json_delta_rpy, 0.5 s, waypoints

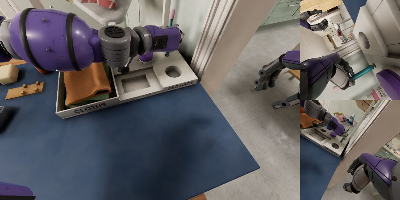R 405 -228 122, 0 0 -100, 94 35 0, 34, tips 15 22 124, 21 71 126, 4 71 125, -12 72 122. L 627 2 119, 98 -10 -19, 11 99 3, 7, tips 15 -34 124, 23 -57 125, 6 -54 125, -10 -43 56. Base. Head 8 56. Camera 197 10 356, 55 8 -83, 14 -99 0

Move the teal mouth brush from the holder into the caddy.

{"right": {"position": {"x": 0.0, "y": 0.0, "z": -0.1}, "thumb": {"thumb_x": 0.0, "thumb_y": -0.7, "thumb_z": 0.1}, "index": {"index_x": 0.0, "index_y": -0.1, "index_z": 0.0}, "middle": {"middle_x": 0.0, "middle_y": 0.2, "middle_z": 0.2}, "ring": {"ring_x": -0.2, "ring_y": -0.4, "ring_z": 0.2}}, "left": {"position": {"x": -2.3, "y": 1.1, "z": -6.0}, "grip": 0.00, "thumb": {"thumb_x": 2.0, "thumb_y": -10.0, "thumb_z": -2.8}, "index": {"index_x": -1.2, "index_y": 6.6, "index_z": -2.2}, "middle": {"middle_x": -0.5, "middle_y": 3.7, "middle_z": -1.4}, "ring": {"ring_x": 0.0, "ring_y": -0.1, "ring_z": 0.0}}, "head": {"pan": 0.0, "tilt": -0.1}}
